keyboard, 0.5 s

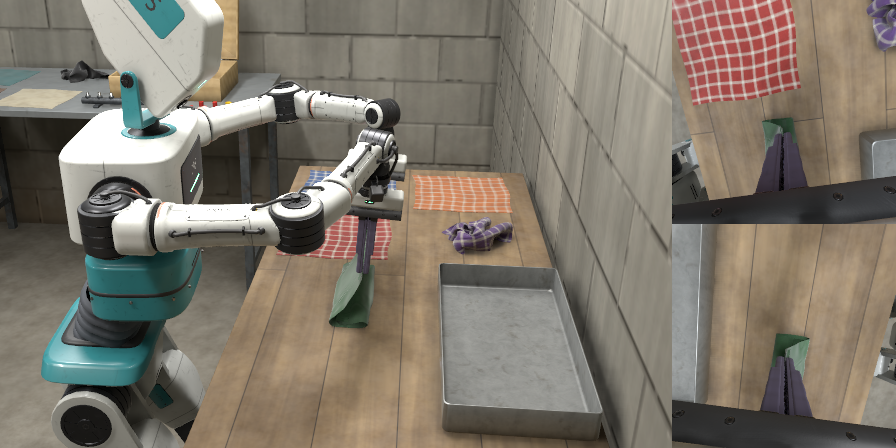R 55 746 1456, -8 100 1, -99 -8 10, 2. L 77 746 1669, -9 100 0, 99 9 -11, 2. Base. Camera 876, 0 41 91, 100 0 0

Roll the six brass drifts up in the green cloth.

R> d36 f34 s6 j3 L> d37 f34 s5 i1 j3
